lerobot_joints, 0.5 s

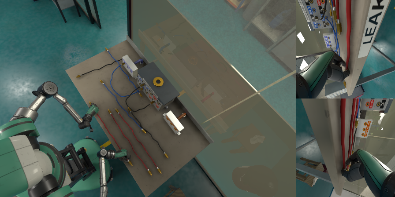R joints 28 38 -68 110 -23 -101 35, 417 -231 11, 9 -81 -58, 99 11 0, 0, tips 15 36 123, 16 58 125, 6 44 69, -10 40 61, -21 39 55. L joints 75 45 -121 114 11 -102 70, 401 291 11, 3 81 -59, -100 4 0, 0, tips 15 -38 124, 16 -59 125, 7 -44 69, -10 -40 61, -21 -40 55. Torso joints 336. Base. Camera 430 -261 1354, 28 25 -93, 81 -58 9
{"right_j1.pos": 28.0, "right_j2.pos": 37.8, "right_j3.pos": -68.0, "right_j4.pos": 109.9, "right_j5.pos": -23.0, "right_j6.pos": -100.7, "right_j7.pos": 35.1, "right_grip.pos": 0, "right_thumb_x.pos": 15.4, "right_thumb_y.pos": 35.6, "right_thumb_z.pos": 123.3, "right_index_x.pos": 15.9, "right_index_y.pos": 57.9, "right_index_z.pos": 124.5, "right_middle_x.pos": 6.2, "right_middle_y.pos": 44.2, "right_middle_z.pos": 68.8, "right_ring_x.pos": -9.7, "right_ring_y.pos": 40.3, "right_ring_z.pos": 60.8, "right_little_x.pos": -20.8, "right_little_y.pos": 39.3, "right_little_z.pos": 55.2, "left_j1.pos": 74.9, "left_j2.pos": 45.3, "left_j3.pos": -121.0, "left_j4.pos": 114.1, "left_j5.pos": 10.7, "left_j6.pos": -101.7, "left_j7.pos": 70.0, "left_grip.pos": 0, "left_thumb_x.pos": 15.4, "left_thumb_y.pos": -38.3, "left_thumb_z.pos": 123.6, "left_index_x.pos": 15.6, "left_index_y.pos": -59.4, "left_index_z.pos": 125.3, "left_middle_x.pos": 6.6, "left_middle_y.pos": -43.6, "left_middle_z.pos": 68.6, "left_ring_x.pos": -9.6, "left_ring_y.pos": -40.1, "left_ring_z.pos": 60.7, "left_little_x.pos": -21.3, "left_little_y.pos": -39.7, "left_little_z.pos": 54.8, "t1.pos": 335.7, "forward.pos": 0.0, "left.pos": 0.0, "turn_left.pos": 0.0}

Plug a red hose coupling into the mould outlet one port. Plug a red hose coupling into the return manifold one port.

{"right_j1.pos": 30.6, "right_j2.pos": 40.0, "right_j3.pos": -67.5, "right_j4.pos": 115.1, "right_j5.pos": -20.1, "right_j6.pos": -101.2, "right_j7.pos": 31.5, "right_grip.pos": 0, "right_thumb_x.pos": 15.5, "right_thumb_y.pos": 39.7, "right_thumb_z.pos": 122.5, "right_index_x.pos": 16.1, "right_index_y.pos": 52.8, "right_index_z.pos": 122.9, "right_middle_x.pos": 6.3, "right_middle_y.pos": 44.3, "right_middle_z.pos": 65.0, "right_ring_x.pos": -10.5, "right_ring_y.pos": 41.9, "right_ring_z.pos": 57.8, "right_little_x.pos": -20.8, "right_little_y.pos": 40.3, "right_little_z.pos": 53.2, "left_j1.pos": 79.7, "left_j2.pos": 45.9, "left_j3.pos": -121.1, "left_j4.pos": 118.7, "left_j5.pos": 12.5, "left_j6.pos": -102.4, "left_j7.pos": 66.8, "left_grip.pos": 0, "left_thumb_x.pos": 16.5, "left_thumb_y.pos": -45.5, "left_thumb_z.pos": 121.6, "left_index_x.pos": 17.6, "left_index_y.pos": -49.3, "left_index_z.pos": 122.3, "left_middle_x.pos": 6.6, "left_middle_y.pos": -43.7, "left_middle_z.pos": 63.4, "left_ring_x.pos": -9.6, "left_ring_y.pos": -41.4, "left_ring_z.pos": 56.7, "left_little_x.pos": -21.4, "left_little_y.pos": -40.9, "left_little_z.pos": 52.2, "t1.pos": 336.3, "forward.pos": 0.0, "left.pos": 0.0, "turn_left.pos": 0.0}
